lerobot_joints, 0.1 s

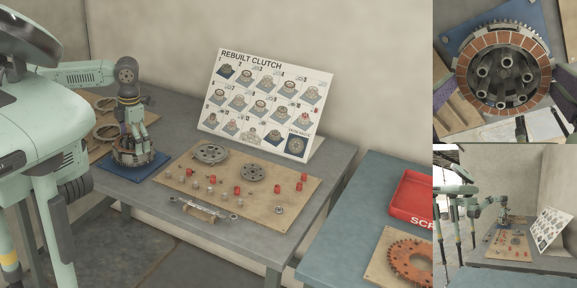R joints -87 109 69 129 62 94 -31, 548 95 67, 1 0 -100, -28 -96 0, 118. Torso joints 584. Base. Camera -301 -855 856, 68 50 -53, 61 -79 3
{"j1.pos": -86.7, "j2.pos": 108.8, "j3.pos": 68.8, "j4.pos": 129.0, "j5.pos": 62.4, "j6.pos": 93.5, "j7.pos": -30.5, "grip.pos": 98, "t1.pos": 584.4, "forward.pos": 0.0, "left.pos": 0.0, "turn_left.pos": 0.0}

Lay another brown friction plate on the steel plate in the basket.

{"j1.pos": -86.6, "j2.pos": 108.6, "j3.pos": 69.3, "j4.pos": 129.1, "j5.pos": 62.9, "j6.pos": 93.2, "j7.pos": -30.6, "grip.pos": 94, "t1.pos": 584.4, "forward.pos": 0.0, "left.pos": 0.0, "turn_left.pos": 0.0}
